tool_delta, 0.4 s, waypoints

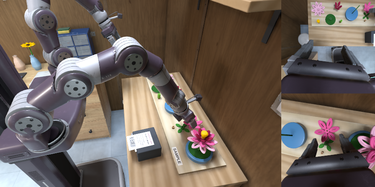R 208 609 522, 41 88 24, 49 0 -87, 72. L -141 354 883, 43 90 1, -2 2 -100, 94. Base. Camera 699, -3 63 77, 100 5 0

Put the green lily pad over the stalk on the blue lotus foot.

R489497537499500501500 L500500500 B500500500
